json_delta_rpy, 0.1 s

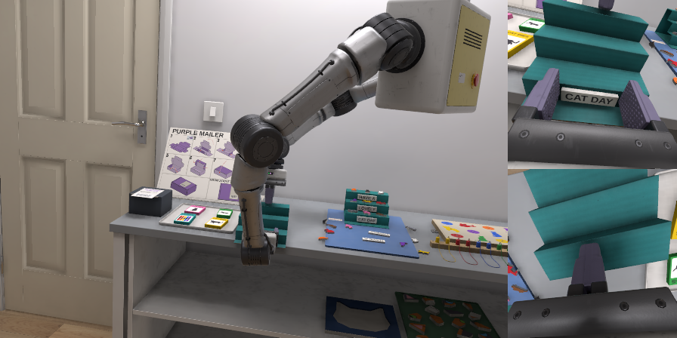R 428 115 868, -10 18 -98, 87 50 1, 0. L 363 225 795, 56 -83 -4, -83 -56 -1, 75. Base. Camera -444 1270 1250, 62 -76 -19, -76 -64 7

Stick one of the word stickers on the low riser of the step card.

{"right": {"grip": 0.01}, "left": {"position": {"x": -1.3, "y": 1.8, "z": 0.5}, "grip": 0.90}}
